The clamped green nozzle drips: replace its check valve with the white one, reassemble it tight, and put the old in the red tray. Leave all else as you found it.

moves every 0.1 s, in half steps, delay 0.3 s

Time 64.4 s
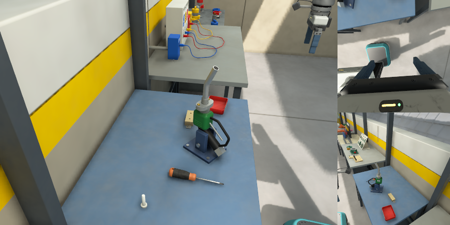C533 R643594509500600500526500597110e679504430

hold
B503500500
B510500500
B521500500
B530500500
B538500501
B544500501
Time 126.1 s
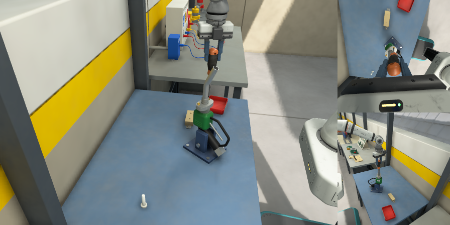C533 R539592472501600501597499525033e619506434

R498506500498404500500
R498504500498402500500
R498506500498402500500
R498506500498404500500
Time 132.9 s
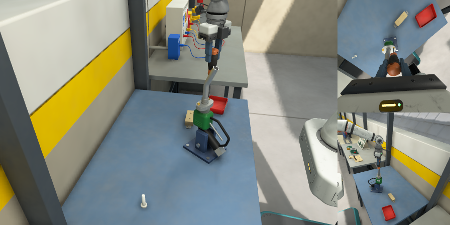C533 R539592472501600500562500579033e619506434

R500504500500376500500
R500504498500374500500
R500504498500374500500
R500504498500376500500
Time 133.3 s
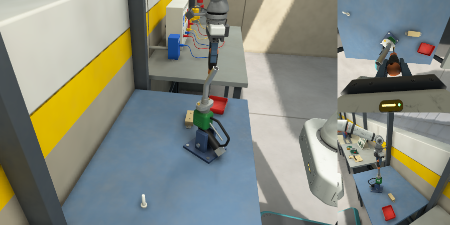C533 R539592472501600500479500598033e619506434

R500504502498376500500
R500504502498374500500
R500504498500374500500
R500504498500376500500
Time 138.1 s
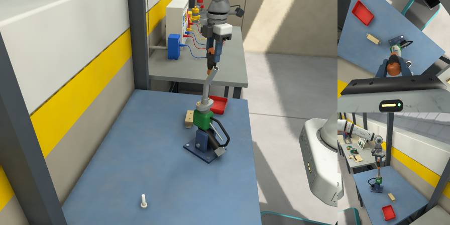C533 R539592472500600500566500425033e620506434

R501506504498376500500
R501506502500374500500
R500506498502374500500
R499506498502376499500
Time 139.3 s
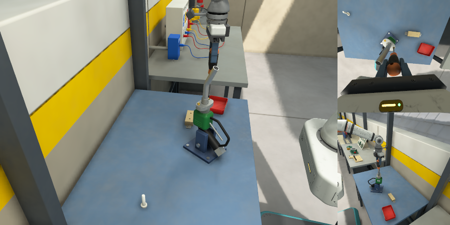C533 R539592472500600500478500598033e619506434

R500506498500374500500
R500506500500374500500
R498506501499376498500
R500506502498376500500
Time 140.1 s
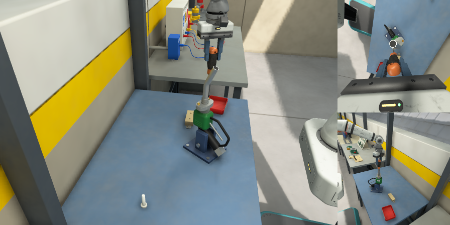C533 R539592472501600500408501460033e619506434

hold
R500506500500498500500
hold
R500504500
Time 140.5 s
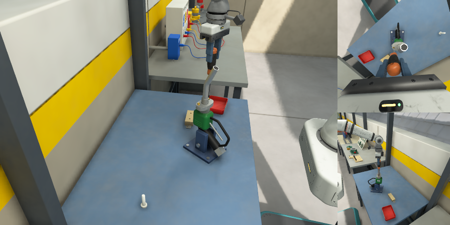C533 R539592472500600500434500425033e619506434

R500498500
R500490498500506500500
R500488500500548500500
R498494500500592500500
R498500501500616500500
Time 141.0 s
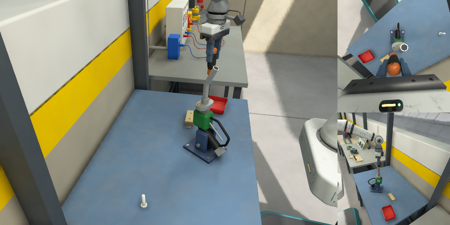C533 R539591472500600500433500426033e620506434

R498500501500622500500
R500498500500624500500
R500498500500624500500
R500500502500622500500
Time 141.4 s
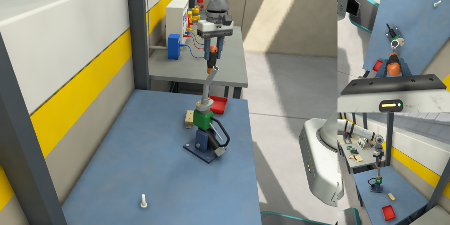C533 R539591472501600500400501491033e619506434

R500500502500622500500
R502500500500622500500
R502498500500622500500
R500498498502622500500
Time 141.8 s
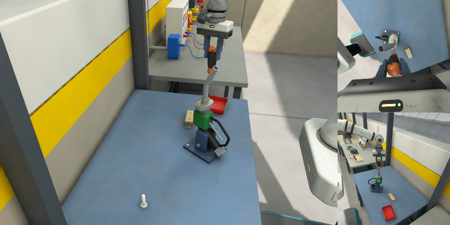C533 R539591472501600500430501571033e619506434

R500500498502624500500
R500500500500624500500
R502500500500622502500
R500498502500622500500
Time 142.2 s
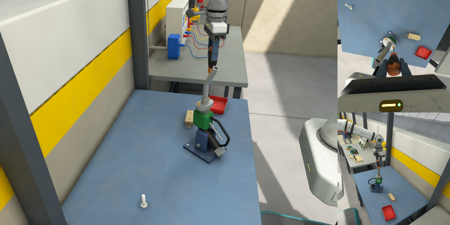C533 R539591472501600500510500600033e619506434

R500498500500622500500
R500500500500624500500
R504500501500624502500
R504498501500622502500
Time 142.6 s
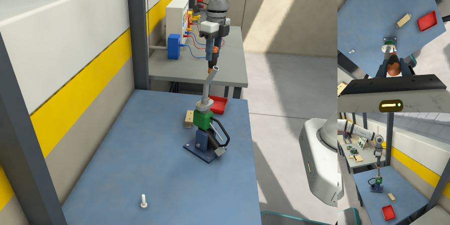C533 R539590472501600500583499556033e619506434

R500498500500622500500
R500500500500622500500
R500500500500622500500
R502498500500624500500
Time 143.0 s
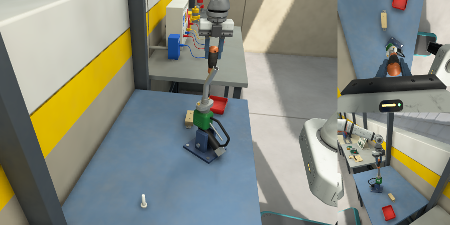C533 R539590473500600500596500472033e620506434

R500498500500624500500
R499502496502622500500
R501504496502614500500
R500508500500574500500
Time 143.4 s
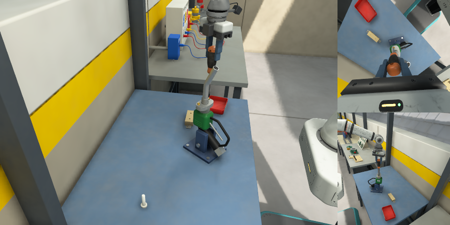C533 R539590473500600500539499408033e620506434

R500512500500522500500
R500510500500456500500
R502508500500406500500
R498508501499382498500
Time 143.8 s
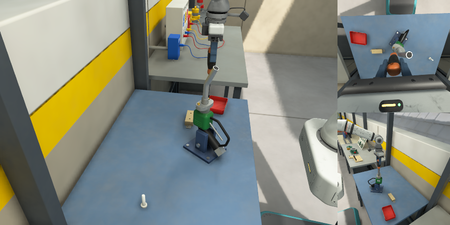C533 R539592472500600500487500401033e619506434

R499506504499376498500
R498508500500374498500
R502508500500374500500
R501506502500376500500
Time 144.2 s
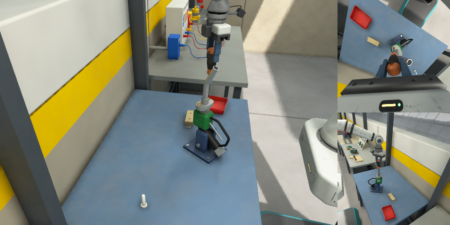C533 R539592472501600500557499418033e619506434

R501504502500376500500
R498504501500376498500
R499504498502374499500
R499504498502374499500
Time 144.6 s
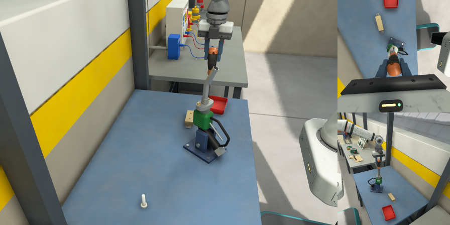C533 R539592472500600499600500492033e619506434

R500504502500376500500
R500504502500376500500
R500506502500374500500
R498506501500374500500
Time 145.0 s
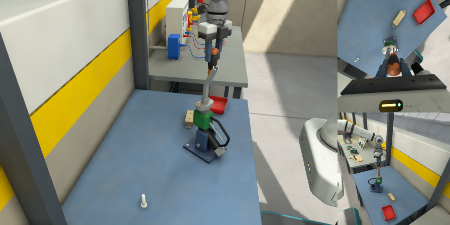C533 R539592472501600500569500572033e619506434

R498504501500376500500
R498504501500376500500
R502504499501376502500
R502504499501374502500
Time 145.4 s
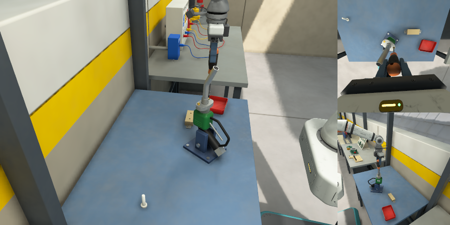C533 R539592472501600499489501599033e619506435

R498506500500374500500
R496506499500376498500
R498504500500376500500
R502506499500374502500
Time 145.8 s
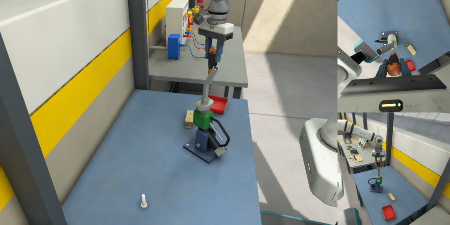C533 R539592472501600500416500554033e619506434

R498506501498374500500
R500506502498376500500
R500506502498384500500
R502506499500424502500
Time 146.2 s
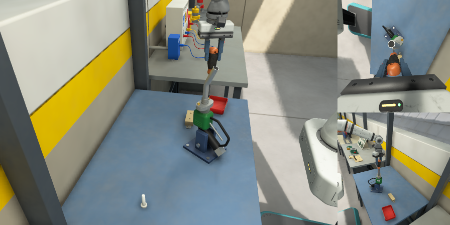C533 R539592472501600500405501470033e619506434

R500506498500468500500
R498506500
hold
R500504500
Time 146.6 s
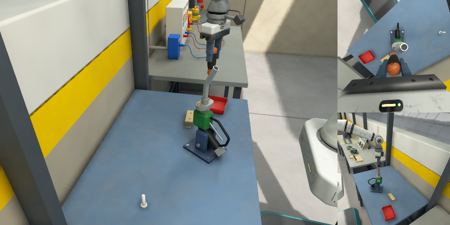C533 R539592472500600500435501424033e619506434

R500496500
R500490498500508500500
R500488500500548500500
R500492500500592500500
R498498501500618500500
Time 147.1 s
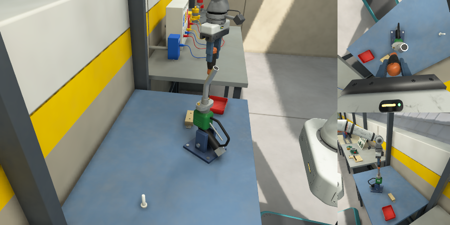C533 R539591472501600500435501424033e619506434

R500500502500622500500
R500500498502622500500
R500500498502624500500
R500500500500624500500
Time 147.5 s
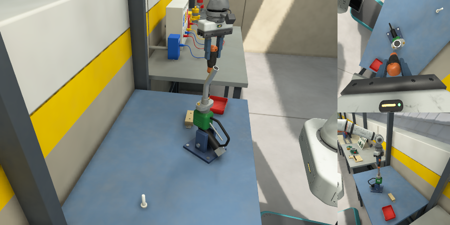C533 R539590472501600500402501480033e619506434

R500500502500622500500
R500498502500622500500
R500498500500624500500
R500500502500624500500
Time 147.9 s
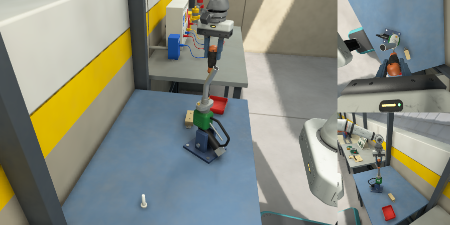C533 R539590472501600500422501563033e619506434

R500500498502622500500
R500500498502622500500
R504498501500622502500
R503498503500624502500
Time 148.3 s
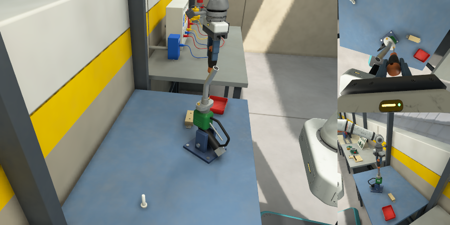C533 R539590473501600500499500600033e619506434

R502498500500624500500
R500500498500622500500
R500500500500622500500
R500500502500624500500
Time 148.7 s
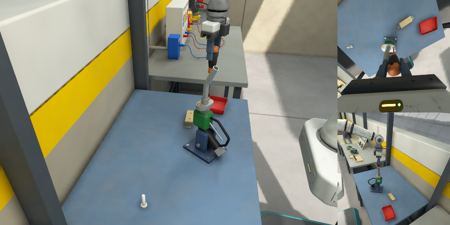C533 R539590473500600500577500564033e620506434

R500498500500624500500
R500500500500622500500
R500500498502622500500
R500500498502624500500
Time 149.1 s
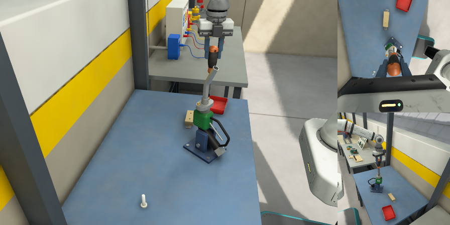C533 R539590473501600500598499482033e619506434

R503498497501624502500
R502500500500622502500
R500502500500614500500
R500508500500574500500
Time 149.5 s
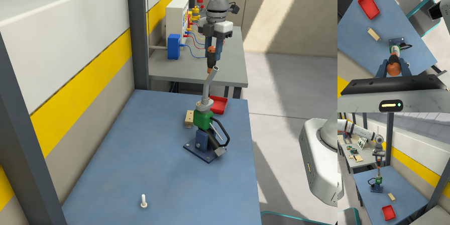C533 R539590472501600500548500412033e620506434

R500512500500522500500
R502508500500456500500
R500506500500406498500
R500506500500382498500
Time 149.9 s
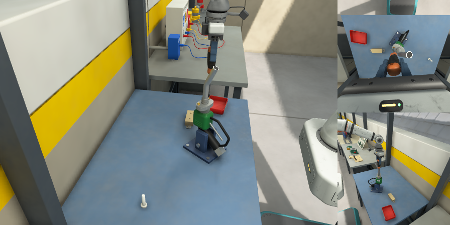C533 R539591472500600500486500401033e620506434

R500506500500376498500
R500506500500376498500
R500506500500374498500
R499506504499374498500
